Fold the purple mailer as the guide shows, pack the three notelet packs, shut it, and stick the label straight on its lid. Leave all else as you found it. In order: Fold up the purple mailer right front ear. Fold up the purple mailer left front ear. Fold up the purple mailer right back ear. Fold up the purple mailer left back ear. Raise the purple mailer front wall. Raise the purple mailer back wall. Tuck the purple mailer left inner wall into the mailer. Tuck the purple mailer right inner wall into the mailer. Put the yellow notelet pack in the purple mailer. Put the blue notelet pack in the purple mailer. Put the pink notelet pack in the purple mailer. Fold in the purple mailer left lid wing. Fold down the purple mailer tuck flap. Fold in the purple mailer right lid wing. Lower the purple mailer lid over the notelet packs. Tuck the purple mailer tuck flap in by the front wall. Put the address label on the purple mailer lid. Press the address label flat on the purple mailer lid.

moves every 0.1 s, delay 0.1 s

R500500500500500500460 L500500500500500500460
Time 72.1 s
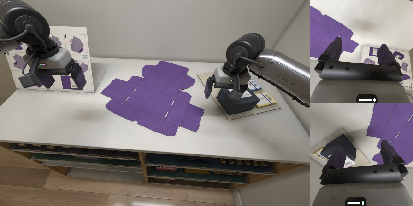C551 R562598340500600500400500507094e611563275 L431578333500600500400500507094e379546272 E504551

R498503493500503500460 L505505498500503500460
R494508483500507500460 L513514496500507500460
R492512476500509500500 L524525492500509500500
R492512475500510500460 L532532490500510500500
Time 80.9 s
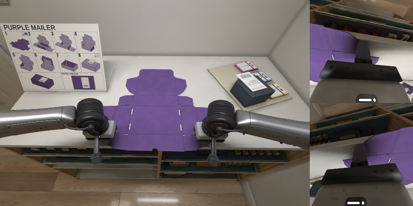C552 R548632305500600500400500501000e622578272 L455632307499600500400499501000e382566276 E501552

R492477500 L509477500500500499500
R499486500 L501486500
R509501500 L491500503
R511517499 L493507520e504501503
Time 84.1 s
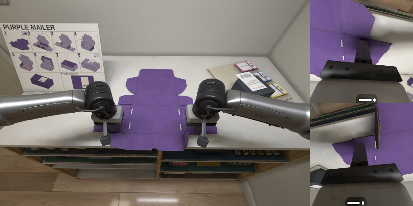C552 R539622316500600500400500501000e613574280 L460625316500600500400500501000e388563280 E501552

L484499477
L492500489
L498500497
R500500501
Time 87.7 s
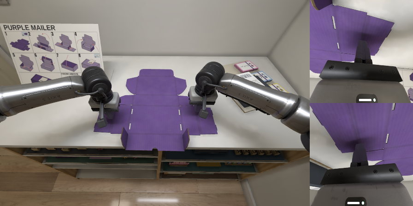C552 R547625342500600500400500502000e606576284 L456622332500600499400500501000e392562282 E501552

R511500536 L495505550
R508501526 L495505547
R505501514 L496504538
L497504528
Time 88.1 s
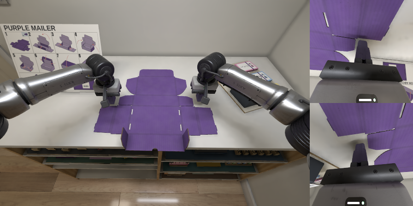C552 R551625356500600500400500502000e598576288 L454624352500600499400500501000e402566288 E501552

L499502515
hold
hold
hold
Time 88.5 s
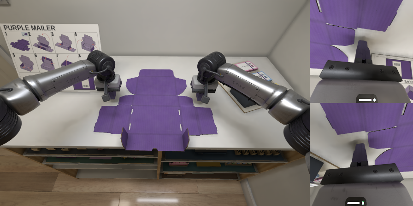C552 R552625356500600500400500502000e598576288 L453625358500600500400500502000e407568291 E501552

hold
hold
L501500501
hold
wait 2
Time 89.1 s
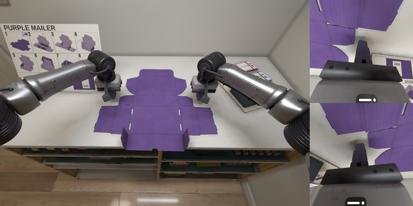C552 R552625356500600500400500502000e598576288 L453625358500600500400500501000e408568291 E501552

R499505500 L500506499
R499510500 L501511499
R499513500 L501513499
R499512500 L501512500
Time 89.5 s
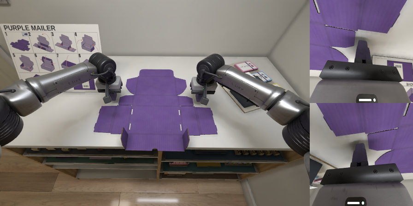C552 R551628356500600500400500502000e597577288 L454628358500600500400500502000e408569291 E501552

R499512501 L501512500
R498512501 L502511500
R494508500 L506507500
R490501500 L510502500
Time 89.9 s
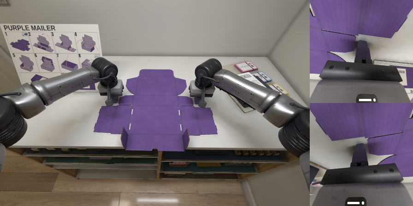C552 R551633356500600500400500502000e597579289 L454633358500600500400500502000e408571291 E501552

R491494500500499500500 L508494500
R496487500 L503487500
R493479500 L507479500
R491477500 L509477500
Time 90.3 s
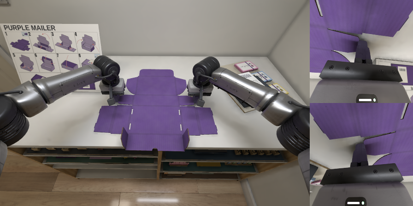C552 R549629356501600500400501502000e595578289 L456629358500600500400500501000e410570292 E501552

R499486500 L502486500
R509501500 L492500496
R512518499 L492507478e478498491
R506526499e503510498 L503508461e473495488
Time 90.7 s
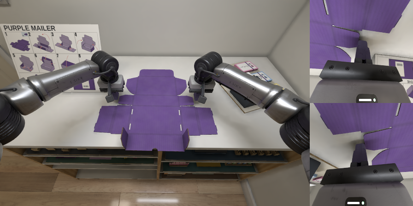C552 R550626356500600500400500501000e596576289 L456626356500600500400500501000e409568291 E501552

R501520499 L520510462e487498494
L531513475e506503503
R501500501 L525516488e510507505
R500500501 L510515496e506506503
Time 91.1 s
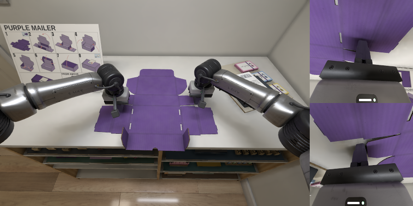C552 R551633356500600500400500501000e596579289 L464630343500600500400500502000e404567289 E501552

R495500500 L500510499
R492499500
R492491499
R492484499
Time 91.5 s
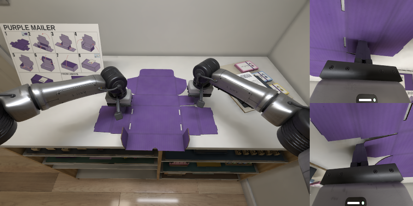C552 R549632356500600500400500501000e595579289 L465632343500600500400500501000e405568290 E501552

R488479499
R485480499
R481483500
R476487500
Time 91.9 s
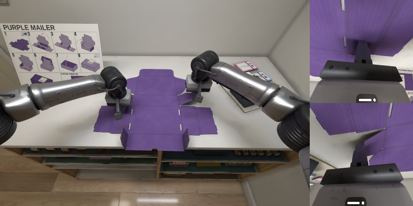C552 R545623356501600500400501502000e593575290 L465632343500600500400500501000e405568290 E501552

R467492500
R460499499
R459509499
R461520500
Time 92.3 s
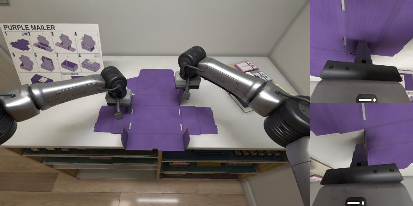C552 R532620357500600500400500501000e585573293 L465631343500600500400500501000e405568290 E501552

R470527500
R485522500
R503498499
R519475499
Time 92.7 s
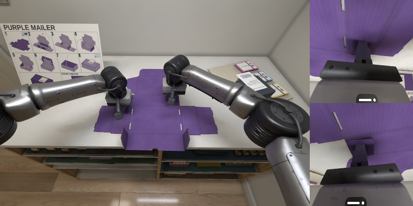C552 R521629357501600500400501501000e575578295 L465631343500600500400500501000e405568290 E501552

R536470499
R544481496 L498505500
R537493483498500500500 L493492505
R523500470496500500540 L486479513
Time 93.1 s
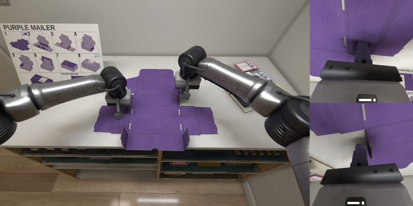C552 R536619356500600500400500501000e585573293 L465631343500600500400500501000e405568290 E501552

R505507465495500500540 L479477524
R491511467495500500540 L475488532
R477515476494500500540 L478498530
R470517486495500500540 L484500522
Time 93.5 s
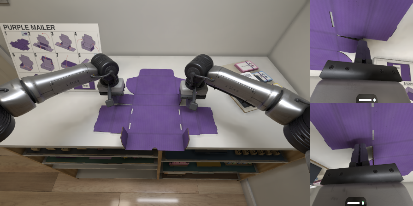C552 R537622342500600494400500501007e596574289 L456625353500600500400500501000e405566290 E501552

R478512495497500500540 L491500512
R492504499499500500540
R501500500499500500540 L501500501
R501500500500500500540
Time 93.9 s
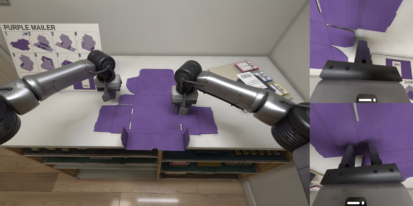C552 R530626340500599490400500501043e591577291 L453625358500600500400500502000e408567291 E501552

R499500500500500500540e501497499
R499500500500500500538e500496500
hold
hold
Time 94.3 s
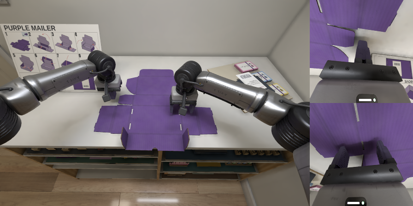C552 R530626340500599490400501501079e591576291 L453625358500600500400500502000e408567291 E501552

hold
hold
R500508501 L501510500
R500516501 L501519500
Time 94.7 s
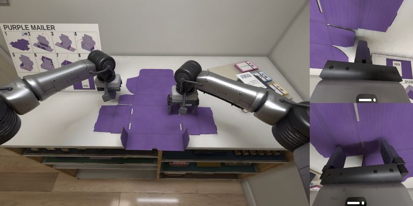C552 R530626340500599490400500501094e591576291 L453625358500600500400500502000e408567291 E501552

R500518500 L501520500
R500513500 L501514500
R500508500 L505507501
R500507500 L509502500
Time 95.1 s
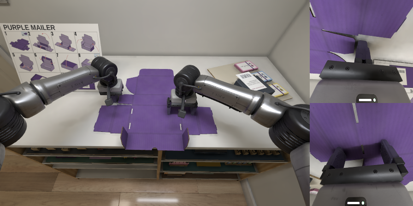C552 R529631340500599490400500501094e591579291 L454632358500600500400500502000e408571291 E501552

L510492499
L508483499
L512479499
L515479499
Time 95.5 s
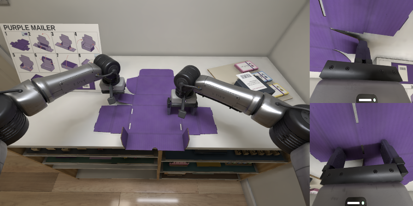C552 R530631340500600490400500501094e591579291 L457628358500600500400500501000e410570292 E501552

L519482499
L523487499
L532492499
L540499498
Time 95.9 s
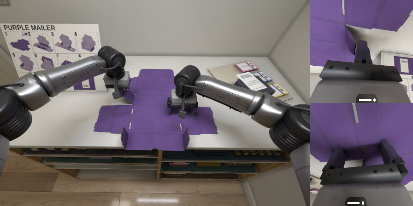C552 R530631340500600490400500501094e591579291 L465621358500600500400500502000e414566293 E501552

L542508498
L539520498
L530527498
L515522499e515508503
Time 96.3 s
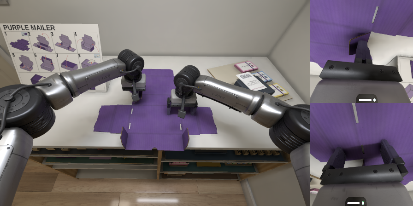C552 R529631340500600490400500501094e591579291 L481626357500600500400500502000e426568296 E501552

L497498500
L481475501
L465470501
L457479497
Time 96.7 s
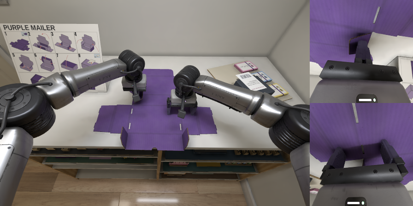C552 R529631340500600490400500501094e591579291 L479623358500600500400500501000e427567296 E501552

L466481483498500500500
L481478467495500500500
L494479456494500500500
L500484452494500501500
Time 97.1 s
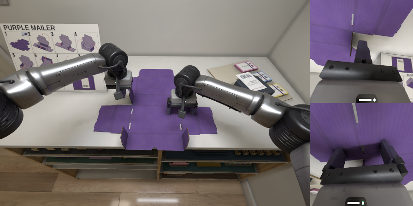C552 R529631340500600490400500501094e591579291 L467614349500600496400500501000e412562292 E501552

L505488450495500501500
L508491449494500500500e482490490
L508494449494500500500e485491491
L507497448494500500500e486495492
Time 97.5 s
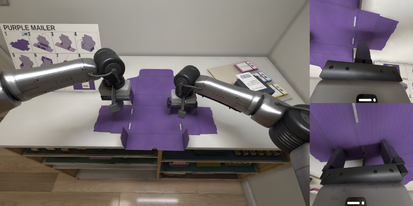C552 R529631340500600490400500501094e591579291 L469609328500599489400500501000e402557287 E501552

L506499448494500500500e486497492
L505500448494500500500e488498493
L504502448494500500500e490499494
L503502449494500500500e492500495
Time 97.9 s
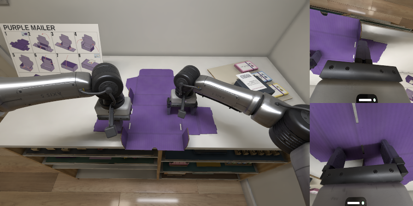C552 R529631340500600490400500501094e591579291 L471609307500598482400500502000e397555284 E501552

L502503456494500500500e493501496
L502502466494500500500e497501498
L502502481
hold
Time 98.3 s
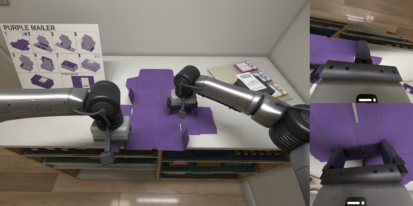C552 R529631340500600490400500501094e591579291 L472610291500597475400500502000e394555282 E501552

L500500499
hold
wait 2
R500511499499501500500 L500513502
R499515500 L500525504
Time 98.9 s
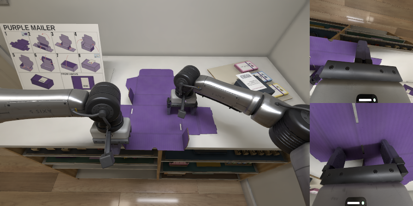C552 R529631340500600490400500501094e591579291 L472610290500597474400500502000e394555282 E501552

R500516500 L501532505
L501529506
L500520509
L499509512
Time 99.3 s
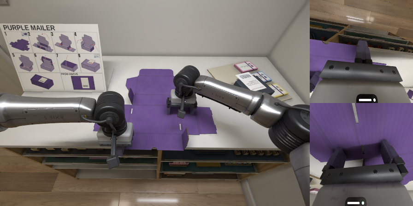C552 R529632340500600491400500502094e591579291 L473621292500597474400500501000e395562284 E501552

L499498512
L499492510
L500489510
R500516497 L500488511e504492501
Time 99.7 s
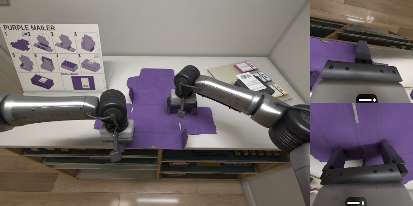C552 R529631341500600491400500503094e591579291 L473622297500597474400500502000e396563285 E501552

L500488512501500500500e502490500
L500488514503500500500
L500490516505500500500
L500491519507500500500
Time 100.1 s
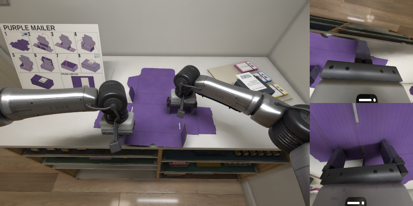C552 R529631341499600492400500504094e591579291 L473617301500597475400500502000e397560285 E501552

L499494520508500500500
L499497521508500500500
L499500521508500500500
L499503521507500500500
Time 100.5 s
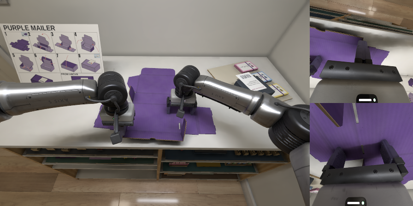C552 R529632341499600492400500505094e590579291 L473614309500599485400500502000e398558285 E501552

L498506525505500500500
L499509529503500500500
L499511529e511504506
R500514496499497500500 L500510525501500500500
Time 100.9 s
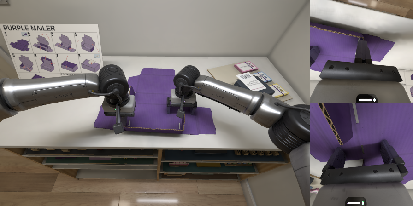C552 R529631341500600492400500505094e591579291 L473615320500600492400500502000e401559286 E501552

R500504495503497500500 L500506515
R500494490508497500500
R500492471506497500500
R500495457
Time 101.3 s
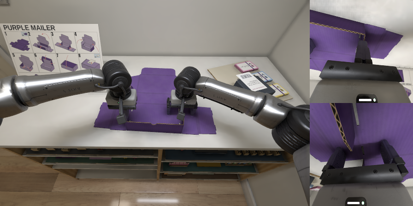C552 R529631340500600498400500503094e593578290 L473616327500600493400500502000e404559288 E501552

R500505466
R500512486 L499501502501500500500
R500516498 L500488514504500500500
R499515500 L500476529508500500500
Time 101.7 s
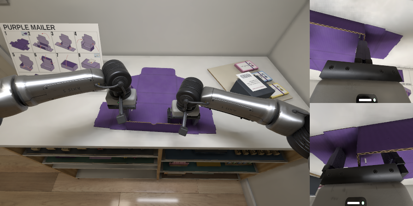C552 R529631328500600500400500502094e600578287 L473616327500600493400500502000e404559288 E501552

R500516500500500500500 L501476542510500500500
L500487549509500500500
R500516500 L500495553509500500500
L500499554509500499500
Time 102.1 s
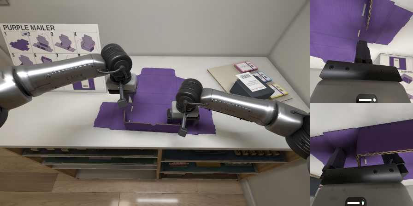C552 R529632327500600500400500502094e600579287 L473609343500600504400500502000e409557290 E501552

L500502554510500500500
L500504552510500500500
L501504543510500500500
L500504533509500500500
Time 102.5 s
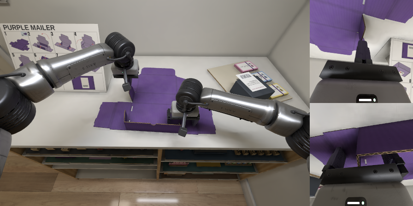C552 R529632327500600500400500502094e600579287 L474609366500598517400500502000e422560294 E501552

L499502518506500500500
hold
L499501500
hold
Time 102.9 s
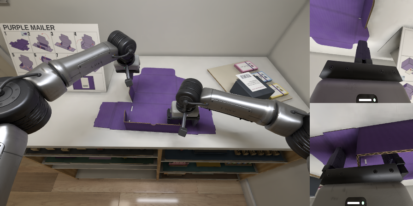C552 R529632327500600500400500502094e600579287 L474609375501597525400500502000e427562296 E501552

L500502500
L502511505500501500500
L504522509500502500500
L505530505500502500500
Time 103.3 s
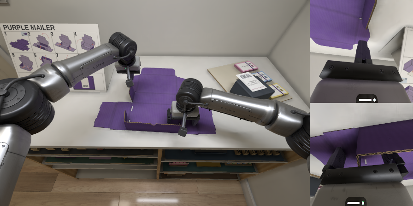C552 R529632327500600500400500502094e600579287 L475613377501597526400500503000e428563296 E501552

L502531497500502500500
L500523489500502500500e490504499
L498511486500502500500e485499498
L498498488e486493497
